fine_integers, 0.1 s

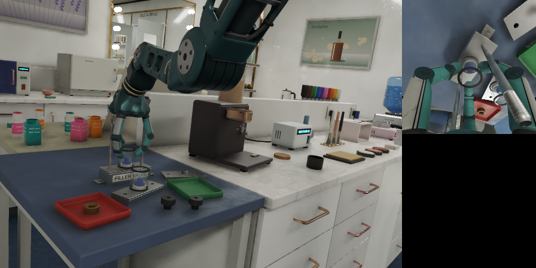R 490 -373 954, 0 0 -100, -88 48 0, 35, tips 0 -23 152, 23 13 152, -23 14 152. Camera 104 344 1160, 26 -95 -18, -95 -28 11
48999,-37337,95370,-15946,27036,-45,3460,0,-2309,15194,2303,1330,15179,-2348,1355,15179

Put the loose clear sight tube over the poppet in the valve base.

49026,-37359,95235,-15947,27040,-47,2628,0,-2216,15145,2154,1230,15131,-2199,1256,15131
